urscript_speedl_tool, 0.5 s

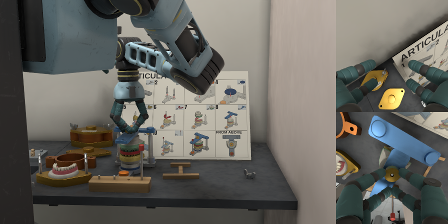R -109 266 1147, 1 100 -4, 96 0 28, 20, tips 19 -17 130, 19 18 131, -19 5 127, -19 -6 127. L -171 129 1410, 31 79 53, 78 11 -62, 49, tips 18 33 116, 19 -33 116, -19 -32 116, -19 32 116. Base. Camera 398, 0 19 98, 100 1 0

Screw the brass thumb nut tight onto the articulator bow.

speedl(in_tool([0.001, -0.003, 0.000, 0.01, 0.00, 0.17]), a=5) # right
rq_move(245) # right
set_thumb([0.000, 0.000, 0.000]) # right
set_index([0.002, 0.000, -0.002]) # right
set_middle([0.000, 0.000, 0.000]) # right
set_ring([0.000, 0.000, 0.000]) # right
speedl(in_tool([0.000, 0.000, 0.000, 0.00, 0.00, 0.00]), a=5) # left
rq_move(142) # left
set_thumb([0.000, 0.000, 0.000]) # left
set_index([0.000, 0.000, 0.000]) # left
set_middle([0.000, 0.000, 0.000]) # left
set_ring([0.000, 0.000, 0.000]) # left
set_base([0.000, 0.000, 0.000])
